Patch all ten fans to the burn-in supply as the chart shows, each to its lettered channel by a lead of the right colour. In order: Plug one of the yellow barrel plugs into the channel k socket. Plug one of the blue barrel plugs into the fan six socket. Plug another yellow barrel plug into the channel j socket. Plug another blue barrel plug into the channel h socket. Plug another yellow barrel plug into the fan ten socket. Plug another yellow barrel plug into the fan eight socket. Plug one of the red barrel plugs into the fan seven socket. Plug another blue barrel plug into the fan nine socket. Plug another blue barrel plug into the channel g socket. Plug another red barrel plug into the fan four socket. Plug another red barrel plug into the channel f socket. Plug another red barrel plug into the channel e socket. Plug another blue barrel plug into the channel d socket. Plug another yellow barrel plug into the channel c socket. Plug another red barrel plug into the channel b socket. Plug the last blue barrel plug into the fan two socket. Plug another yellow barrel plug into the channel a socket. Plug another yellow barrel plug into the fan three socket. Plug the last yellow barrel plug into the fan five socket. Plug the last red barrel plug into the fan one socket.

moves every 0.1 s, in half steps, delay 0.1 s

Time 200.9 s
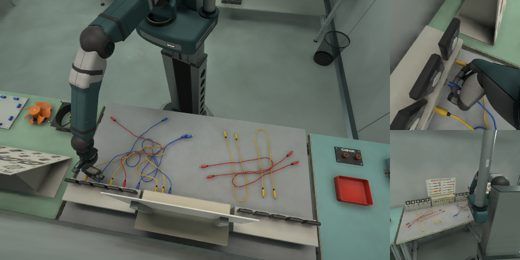C564 R393725299543576452420557518000t516536606i519556609m506545563e424610380

R498498484498516494500
R497498482497516495500
R497498485497516495500
R496498488499514496500
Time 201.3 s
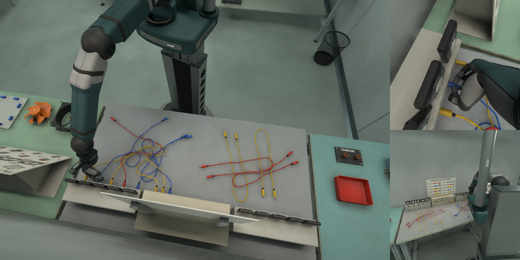C564 R393725297540574446425560527000t515536606i519556609m506545563e424611379

R498498487499510496500
hold
hold
hold
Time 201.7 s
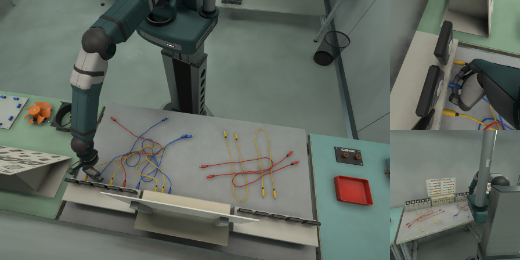C564 R393725297538573443428562531000t514536606i519557609m506545563e425611379

R497498492
R499498498498500501500
R500498503t507514492
R499500506
hold
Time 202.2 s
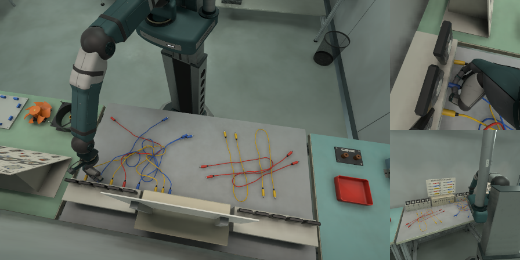C564 R393725297538573443427562530000t515536606i520556609m506545563e424610379

R500498503t504511494i502488492
R500498503500504497500t501504498i500496498
R500498503500506497500t499499500i500501500
R501498502499508498500t499497500i500504500
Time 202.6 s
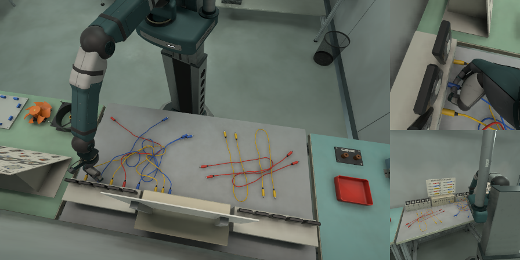C564 R393725297538573442428562532001t516535606i518556609m506545563e424609379

R503500500499508498500t499495500i500505500
hold
R498498501t500499500i501502500
R495490511t501501500i500502499m500499505
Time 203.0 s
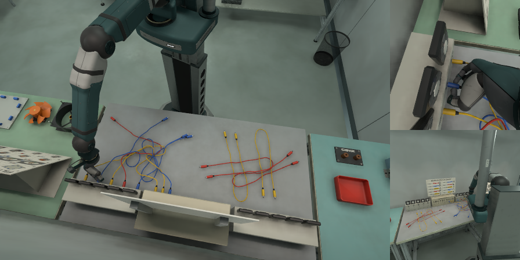C564 R393725297536572441430563534007t515531606i518561609m506545563e425609379

R492484520500502500500t502501500m500498507
R494482526500504500500i499501499m500498508
R496480525m500500506
R497484520500502500500t501500500m500500504
